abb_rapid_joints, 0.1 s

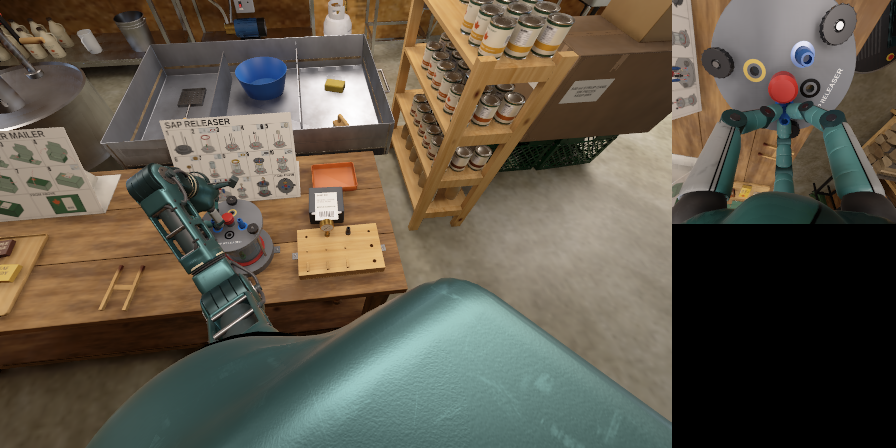R joints 7 37 83 -27 -90 -142, 597 -117 215, 0 -1 -100, -61 79 -1, 7, tips 0 -11 152, 10 6 152, -10 6 151. Torso joints 759. Base. Head -46 57. Camera 78 -50 840, 37 -39 -84, -72 -69 0
MoveAbsJ [7.2,37.2,83.4,-27.4,-89.8,-142.4], vmax, fine, tool0;
g_MoveTo 6.7;
Set_thumb [0.0,-10.9,151.6];
Set_index [10.4,6.0,151.8];
Set_middle [-10.4,6.0,151.4];
Set_torso [759.2];
Set_base [0.0,0.0,0.0];
Set_head [-46.1,57.3];

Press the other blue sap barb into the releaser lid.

MoveAbsJ [7.2,37.1,83.2,-27.4,-89.5,-142.3], vmax, fine, tool0;
g_MoveTo 12.5;
Set_thumb [0.0,9.3,139.5];
Set_index [-14.6,-11.0,132.8];
Set_middle [13.7,-9.0,132.5];
